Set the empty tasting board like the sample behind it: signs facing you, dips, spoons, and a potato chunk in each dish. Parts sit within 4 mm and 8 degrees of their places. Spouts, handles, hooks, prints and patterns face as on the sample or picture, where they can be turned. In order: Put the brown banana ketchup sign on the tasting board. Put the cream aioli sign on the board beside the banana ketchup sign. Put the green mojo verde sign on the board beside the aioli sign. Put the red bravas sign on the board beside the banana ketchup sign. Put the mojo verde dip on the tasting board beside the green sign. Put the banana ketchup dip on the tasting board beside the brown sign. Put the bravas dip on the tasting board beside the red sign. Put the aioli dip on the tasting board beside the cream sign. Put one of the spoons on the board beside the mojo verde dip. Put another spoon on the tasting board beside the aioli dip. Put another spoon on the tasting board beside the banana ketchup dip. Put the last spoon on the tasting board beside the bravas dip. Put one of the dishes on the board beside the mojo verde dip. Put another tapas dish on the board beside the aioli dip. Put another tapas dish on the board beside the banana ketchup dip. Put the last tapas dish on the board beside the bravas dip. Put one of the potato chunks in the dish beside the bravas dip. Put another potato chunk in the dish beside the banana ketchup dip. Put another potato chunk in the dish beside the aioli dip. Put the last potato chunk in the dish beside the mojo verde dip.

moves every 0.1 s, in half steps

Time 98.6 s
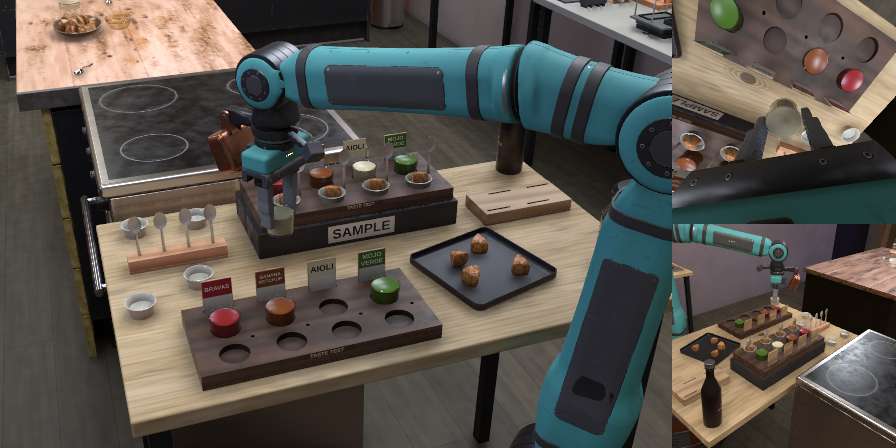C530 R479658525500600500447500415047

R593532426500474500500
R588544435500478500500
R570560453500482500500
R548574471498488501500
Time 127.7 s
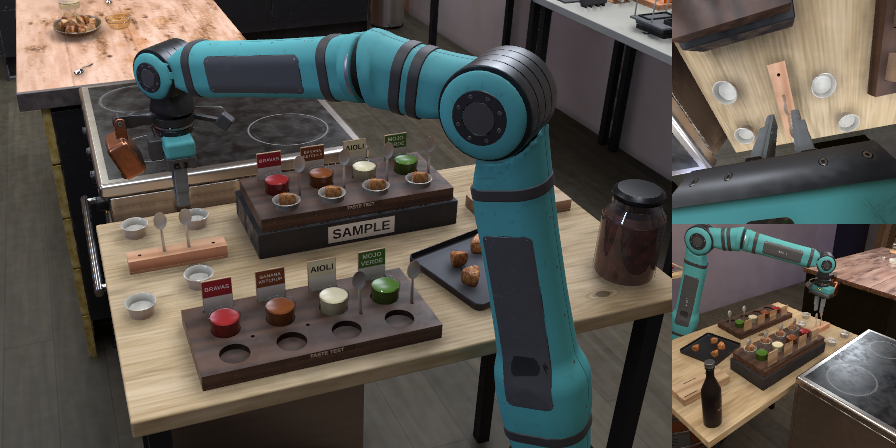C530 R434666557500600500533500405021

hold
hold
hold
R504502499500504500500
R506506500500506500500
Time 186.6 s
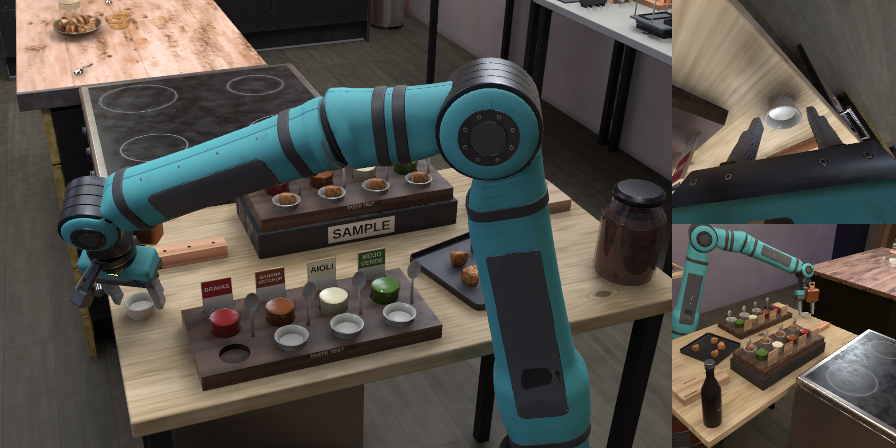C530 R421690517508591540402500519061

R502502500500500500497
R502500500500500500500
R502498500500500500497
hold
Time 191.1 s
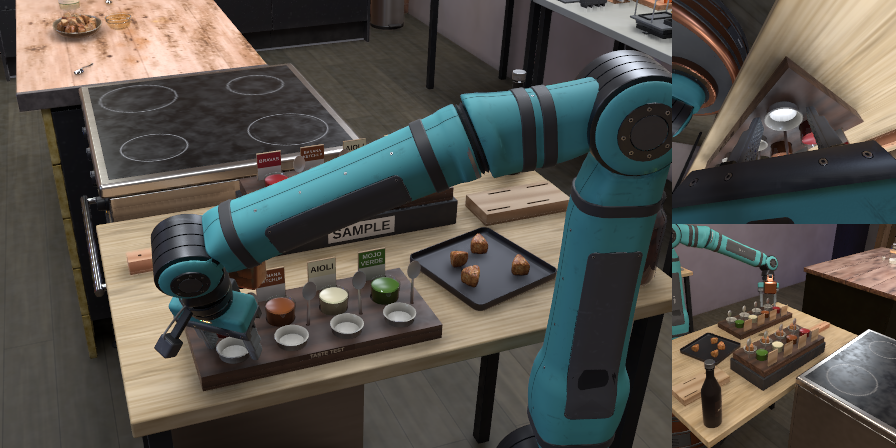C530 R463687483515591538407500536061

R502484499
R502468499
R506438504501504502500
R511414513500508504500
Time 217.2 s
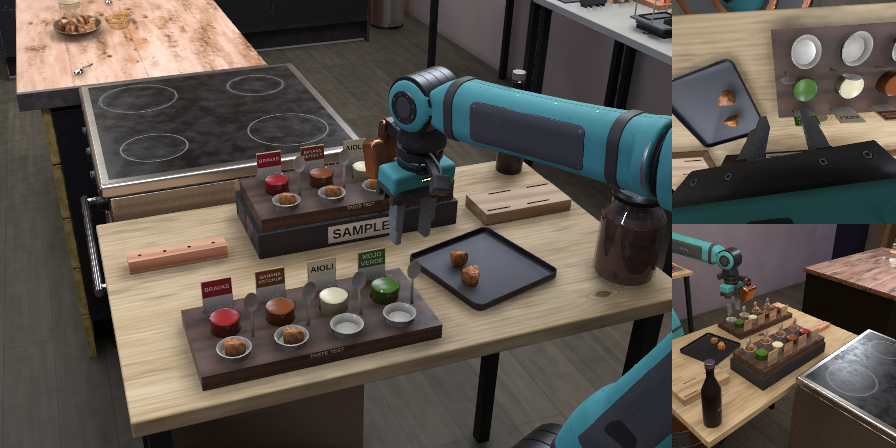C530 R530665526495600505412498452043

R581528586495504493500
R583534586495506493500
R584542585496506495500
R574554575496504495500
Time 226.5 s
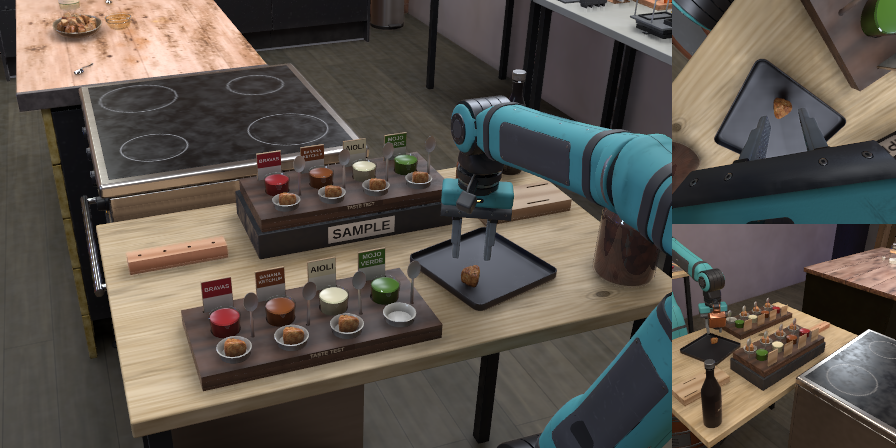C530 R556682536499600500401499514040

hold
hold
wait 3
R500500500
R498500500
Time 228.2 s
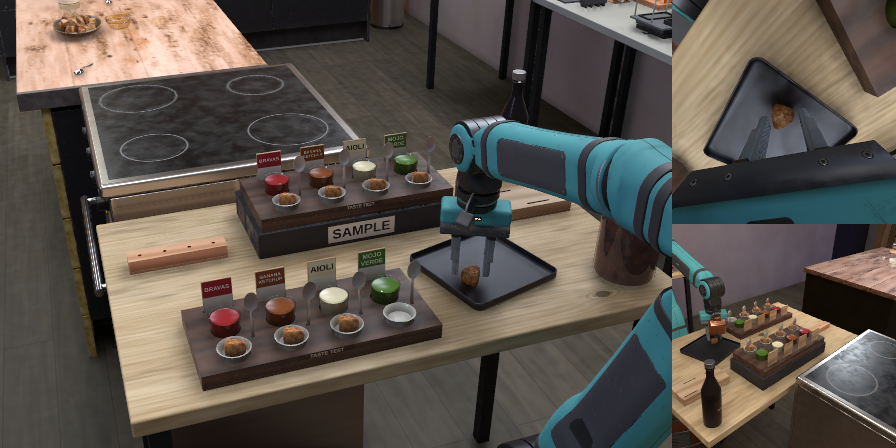C530 R556690536500600500401500514040

R502506500
R500502500
hold
R500498498500500500489
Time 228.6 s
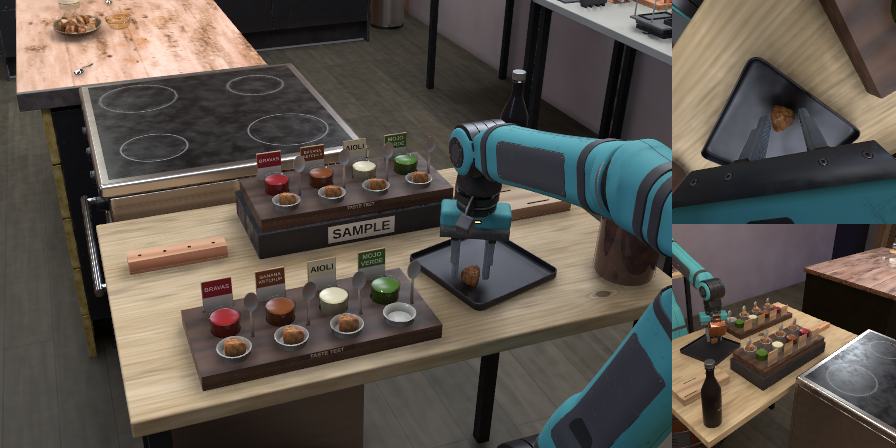C530 R556691536500600500401500514040

hold
hold
hold
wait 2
R500486500
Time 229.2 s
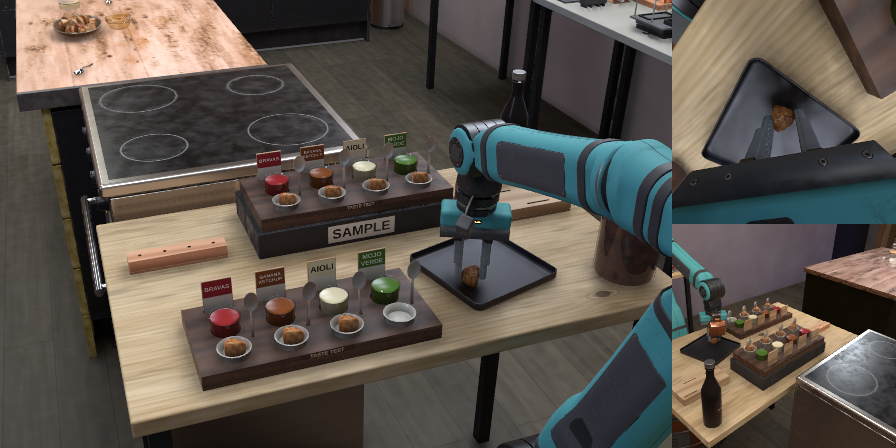C530 R556691536500600500401500514030

R500472498500496500500
R497458490500484500500
R496452482498472500500
R492456479500462500500
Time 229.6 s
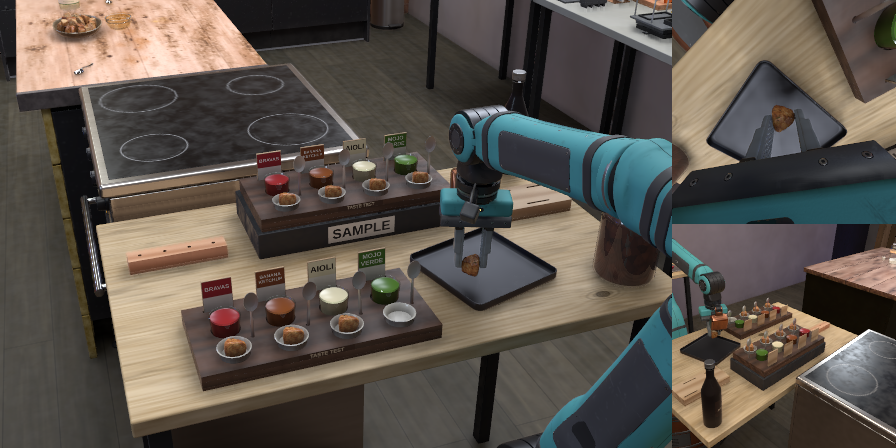C530 R555683534500600500400500502030

R491464480500456500500
R492474480500454500500
R494478481500454500500
R493480481500454500500
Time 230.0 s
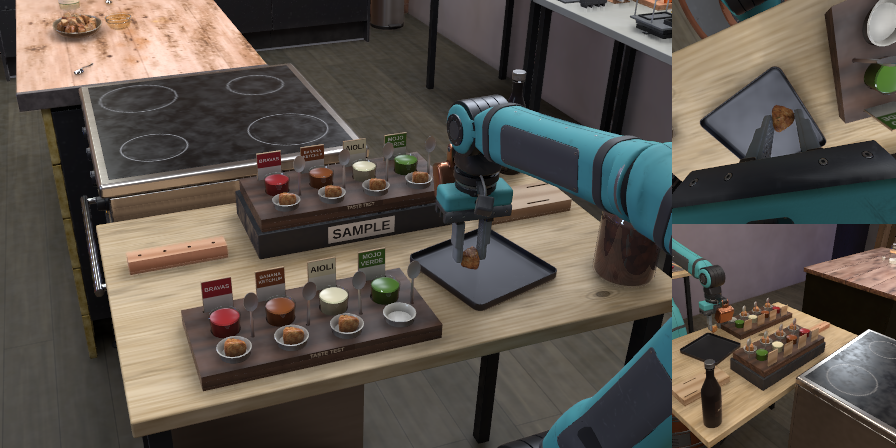C530 R554679531500600500404500474030

R492480482498454500500
R491482481498456499500
R491482479499456502500
R491484478499454502500
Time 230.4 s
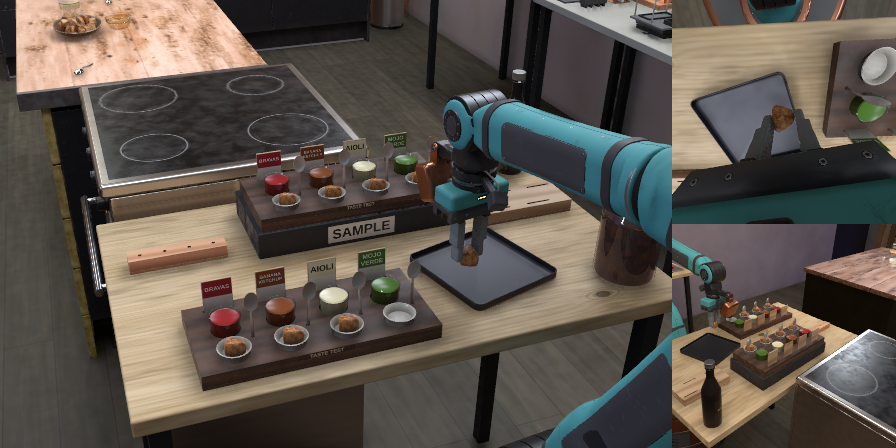C530 R552676527500600500415500447030

R491484479500454500500
R492484480500454500500
R491484480500456500500
R491484478499456501500
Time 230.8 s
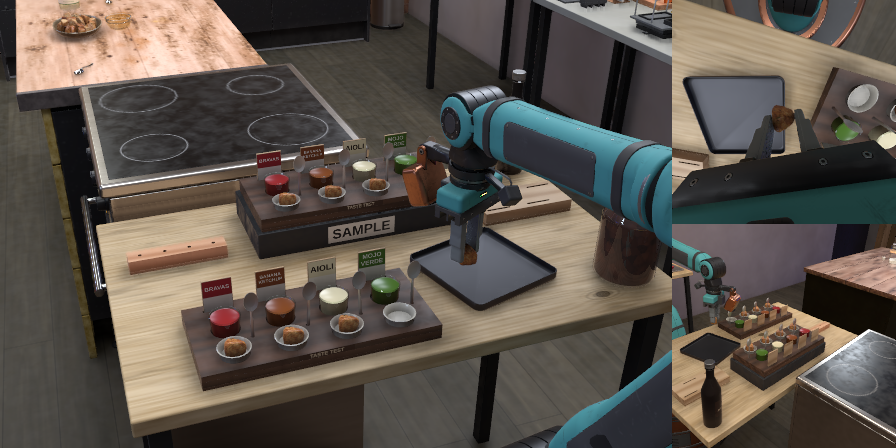C530 R550673523500600500434500425030

R489486477499454501500
R491486479500454500500
R491486480500454500500
R489484478500456500500
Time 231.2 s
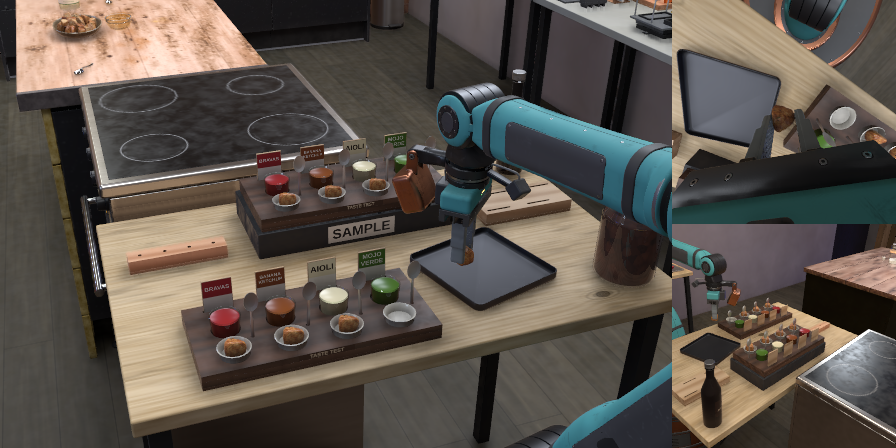C530 R549670519500600500459500409030

R489486479498456501500
R489486479498454501500
R489486479500454500500
R488486478500454500500
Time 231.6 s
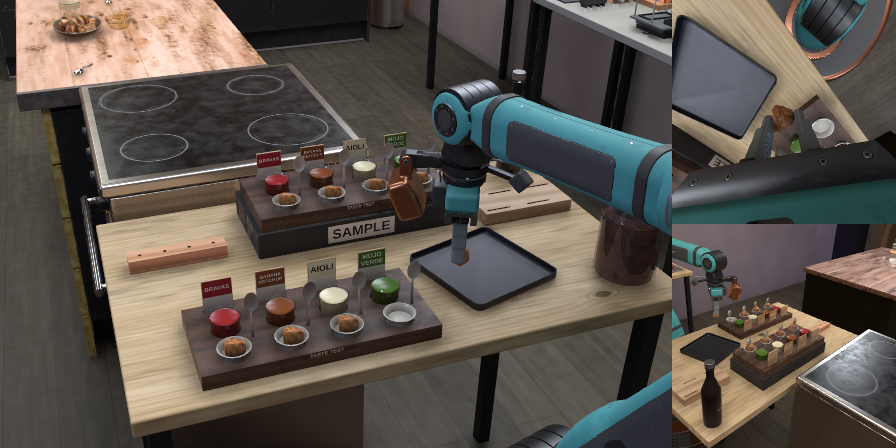C530 R546668515500600500486500401030

R488488478500454500500
R488488479498454500500
R487488478498456500500
R485490479498456500500
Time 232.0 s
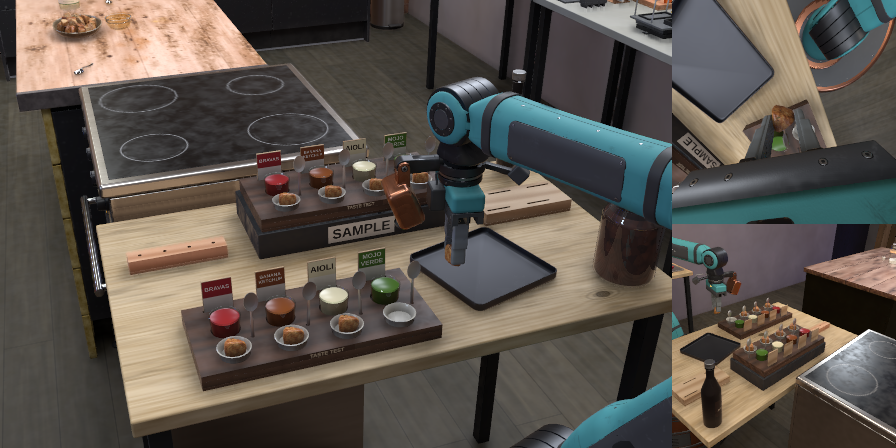C530 R544666511501600500515500401030

R485490478500456500500
R484490479500454502500
R485490479499454502500
R484492480499454502500
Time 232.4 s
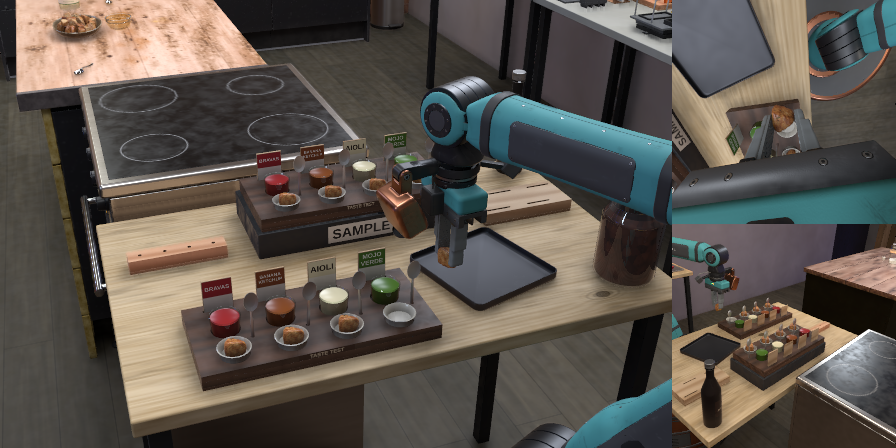C530 R542665508500600500540500408030

R482494481500454500500
R480496483500454500500
R478498482498456499500
R477500483498456499500
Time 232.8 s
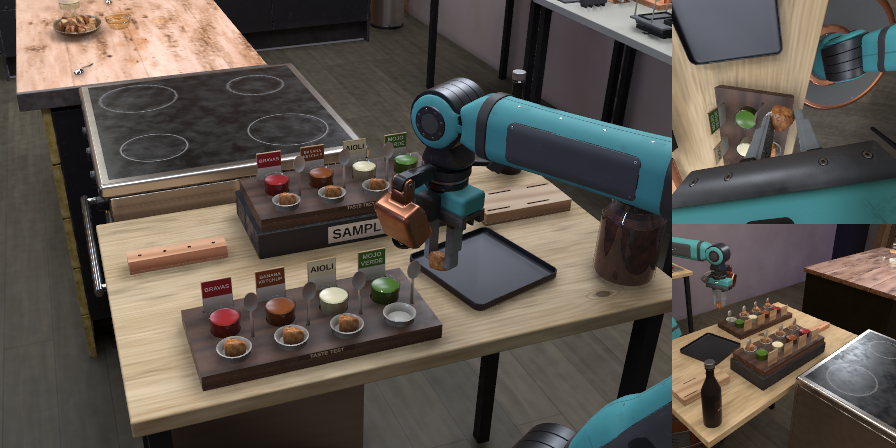C530 R538664504501600500567499426030

R476500485499454502500
R474504489499454501500
R475506490498454501500
R475510494500456500500
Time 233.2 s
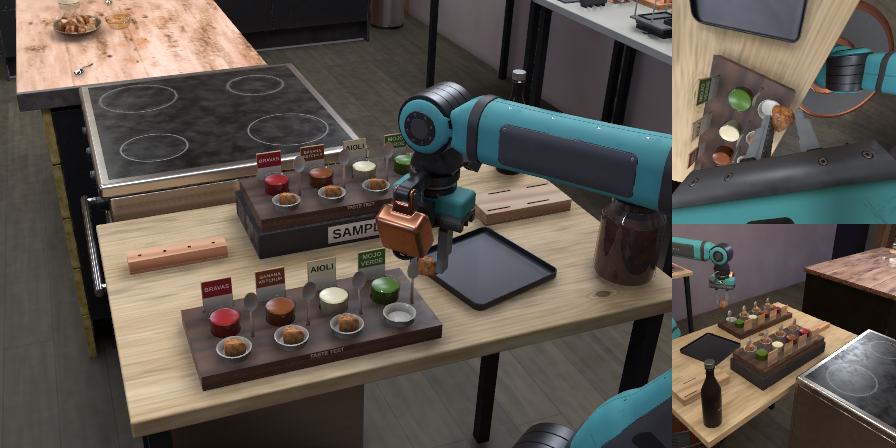C530 R534665502500600500586499449030

R475510495500454500500
R477512496500454500500
R478514499498454501500
R478518499498456501500
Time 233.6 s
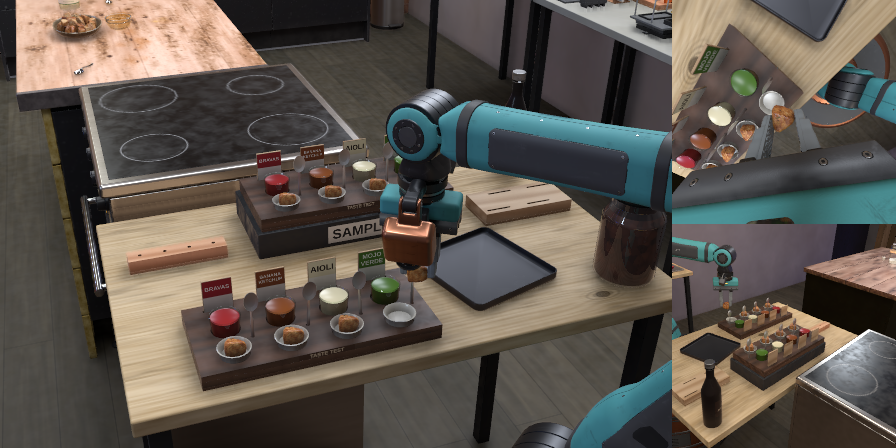C530 R529667502500600499597500476030

R477520500500456500500
R476528501500456500500
R478536503500460500500
R484540501500472500500
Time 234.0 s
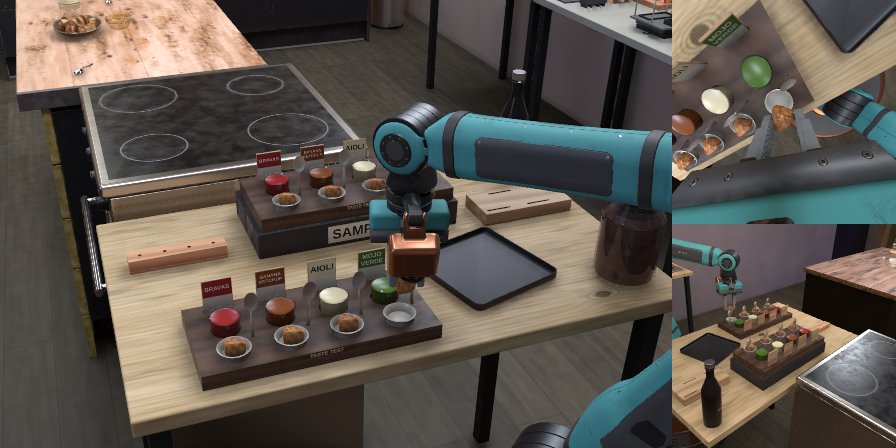C530 R525673502501600499600499502030

R490536500500484500500
R496522500
hold
hold
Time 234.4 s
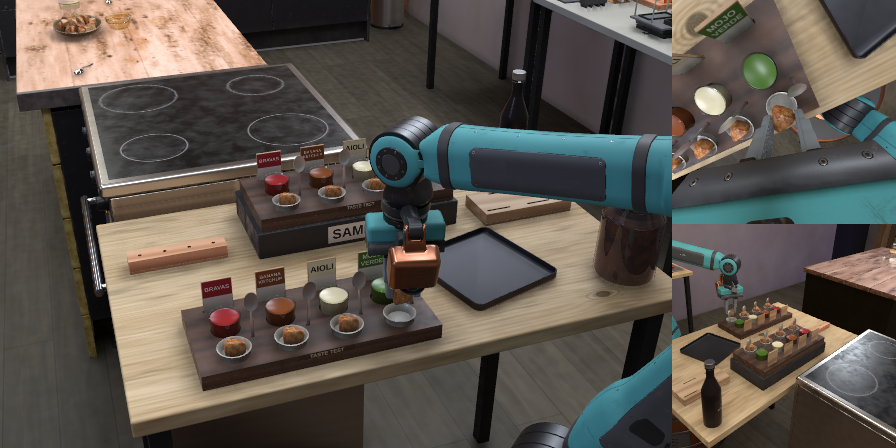C530 R525677502501600499600499507030

hold
R500504498
R500510498500502500500
R500518498500506502500
R500522498500508502500
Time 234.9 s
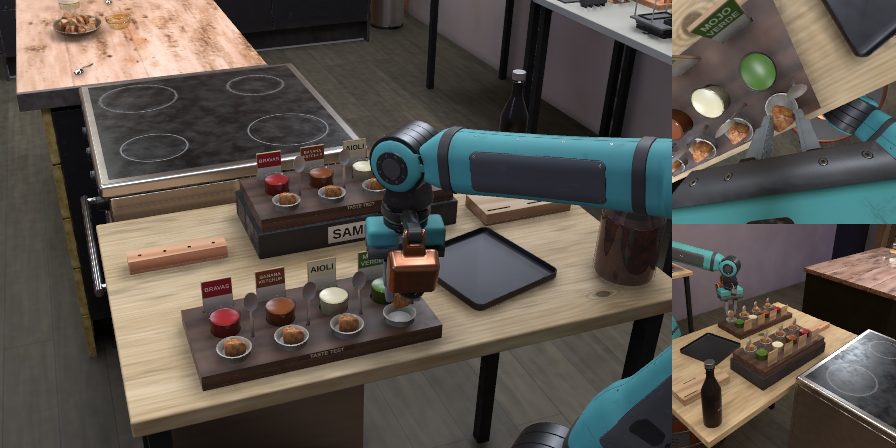C530 R525679502500600499600500505030

R500528498
R500528498500504500500
R500524500
R500516500
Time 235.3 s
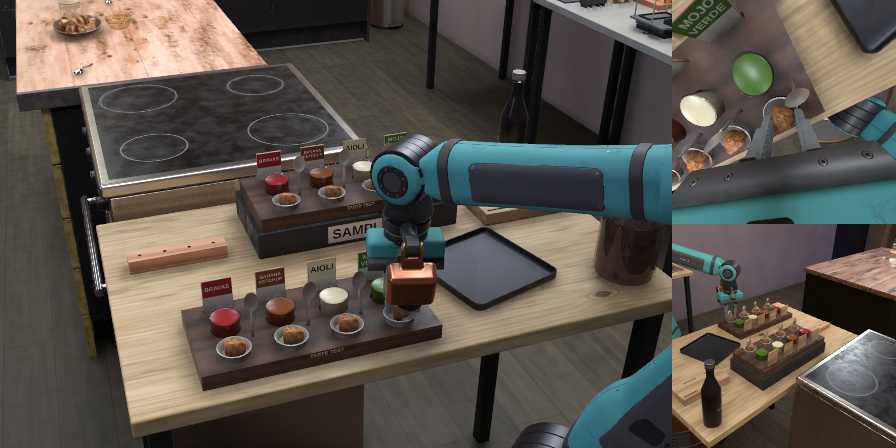C530 R525684502500600499600500502030

R500510500
hold
hold
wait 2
R500498498500500500509
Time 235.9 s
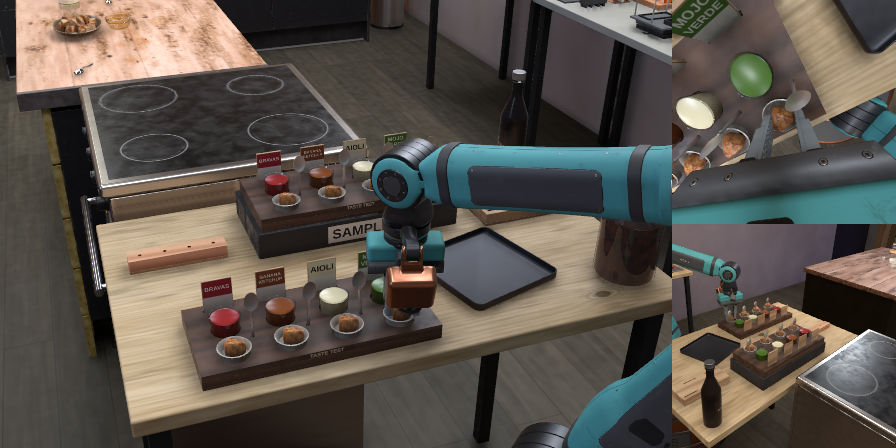C530 R525685502500600499600500502030

hold
hold
hold
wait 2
R500486500
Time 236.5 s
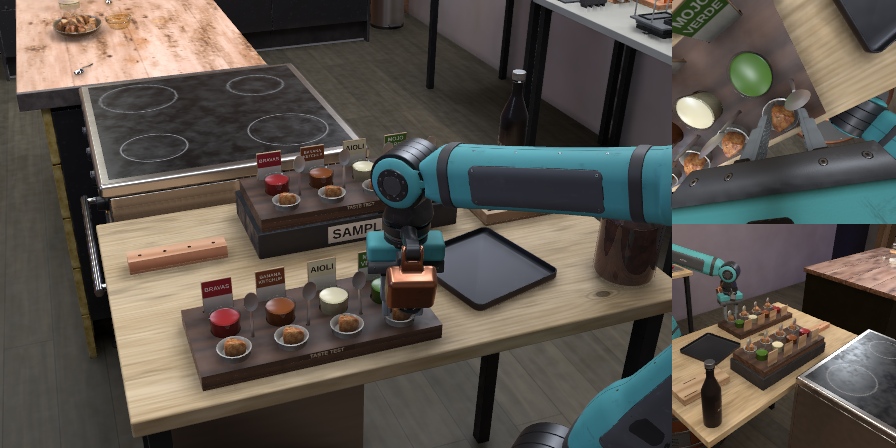C530 R525685502500600499600500502039

R498470500
R496442498
R494420494
R486410490500510500500
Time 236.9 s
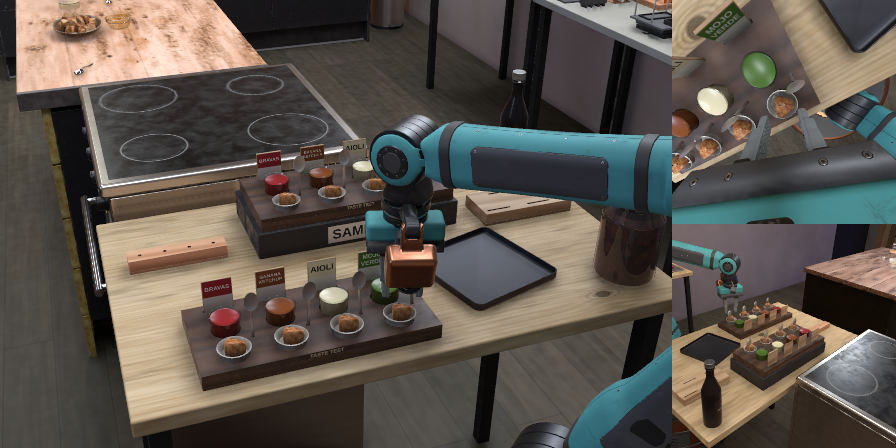C530 R524674502500600499600500502039

R476414483500520500500
R472434482500530498500
R473452483500538498500
R474468482500542500500
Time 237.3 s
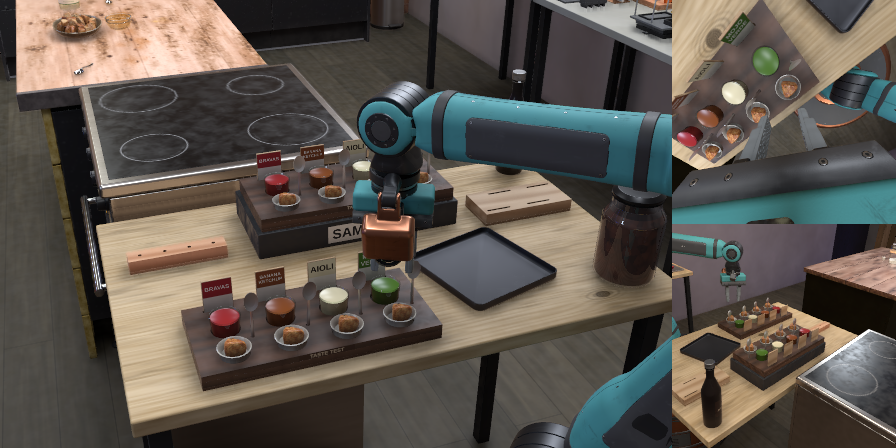C530 R519663499501600500598499482039

R475474481500544500500
R473478481500544500500
R472480481500542500500
R471482481500542500500
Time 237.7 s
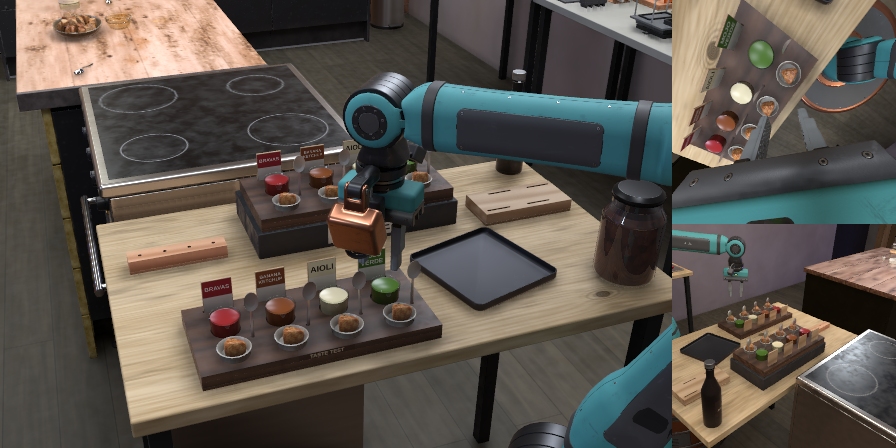C530 R515659496501600500590499456039

R473482479501542502500
R473480478501544502500
R472480478500544500540
R472482478500542500540
